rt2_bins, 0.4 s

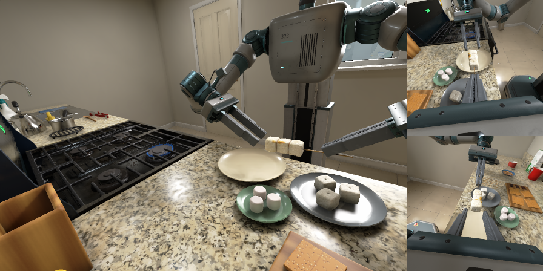R 628 64 99, -8 81 -58, 100 10 0, 46. L 614 235 96, 8 -82 -57, -100 -10 0, 2. Camera 1071 296 308, -66 -66 -36, -67 73 -11

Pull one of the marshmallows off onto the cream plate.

0 126 149 123 128 127 128 169 128 128 129 128 128 128 255
